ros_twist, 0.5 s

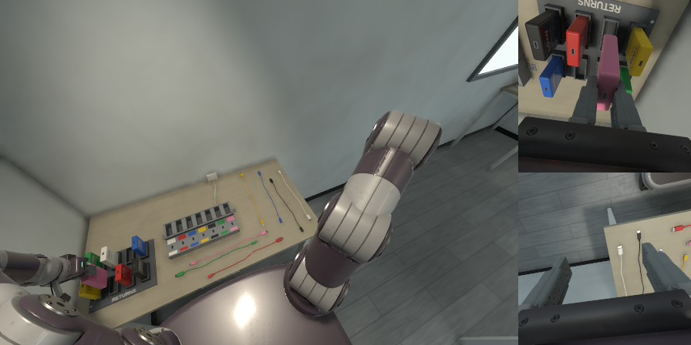R 238 -498 266, 0 0 -100, 0 100 0, 94. L 410 445 187, 23 1 -97, -1 100 1, 22. Base. Camera 14 -31 913, 61 -26 -75, -39 -92 0

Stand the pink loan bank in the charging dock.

right_twist: {linear: {x: 0.000, y: 0.000, z: 0.000}, angular: {x: 0.00, y: 0.00, z: 0.00}}
right_gripper: {position: 0.094}
left_twist: {linear: {x: 0.046, y: -0.173, z: 0.092}, angular: {x: -0.02, y: -0.01, z: 0.01}}
left_gripper: {position: 0.000}
cmd_vel: {linear: {x: 0.000, y: 0.000}, angular: {z: 0.000}}
